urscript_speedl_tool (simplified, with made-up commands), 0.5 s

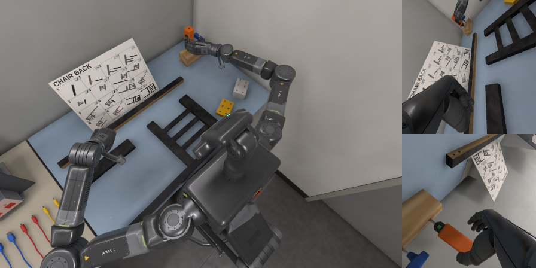R 7 747 920, -43 10 90, -89 11 -44, 65, tips 15 5 125, 20 90 126, 4 79 123, -13 83 121, -27 87 110. L -333 777 304, -25 97 5, -20 0 -98, 0, tips 21 -44 80, 18 -48 125, 6 -43 75, -10 -40 66, -23 -39 60. Base. Camera 930, 6 90 43, 100 -7 0

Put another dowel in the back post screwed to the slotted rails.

right: speedl(in_tool([0.000, 0.000, 0.000, 0.00, 0.00, 0.00]), a=5)
right: rq_move(68)
right: set_thumb([0.000, -0.021, -0.004])
right: set_index([-0.007, 0.019, -0.004])
right: set_middle([0.005, -0.043, -0.080])
right: set_ring([0.006, -0.062, -0.097])
right: set_little([0.010, -0.086, -0.096])
left: speedl(in_tool([0.000, 0.000, 0.000, 0.00, 0.00, 0.00]), a=5)
left: rq_move(255)
left: set_thumb([0.000, 0.000, 0.000])
left: set_index([0.000, 0.000, 0.000])
left: set_middle([0.000, 0.000, 0.000])
left: set_ring([0.000, 0.000, 0.000])
left: set_little([0.000, 0.000, 0.000])
set_base([0.000, 0.000, 0.000])
